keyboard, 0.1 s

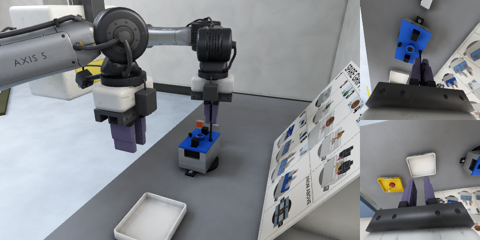R -89 205 386, 0 100 0, 39 0 92, 19. L 75 248 584, 0 100 0, 97 0 -23, 5. Base. Camera 390, -1 40 92, 100 2 0

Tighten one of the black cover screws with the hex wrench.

L> e12 x5
